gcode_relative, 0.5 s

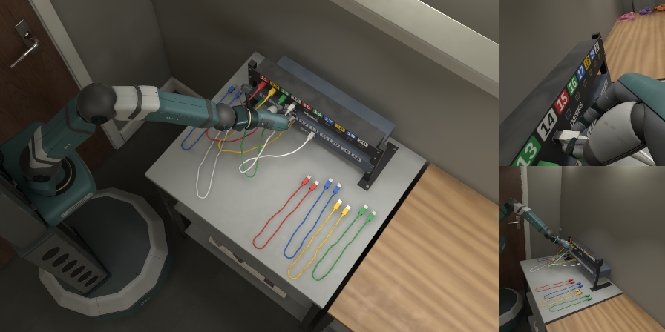R 719 -339 1011, 82 18 -54, 19 -98 -4, 2, tips 16 35 124, 16 58 125, 7 45 62. Base. Camera 111 -866 2480, 25 30 -92, 75 -67 -1

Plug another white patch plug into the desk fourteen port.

G91 G1 X6.1 Y6.4 Z0.9 A0.0 B-0.1 C0.6 S0.0
M100 (thumb) 1.8 19.4 -13.6
M100 (index) 4.7 -18.7 -14.6
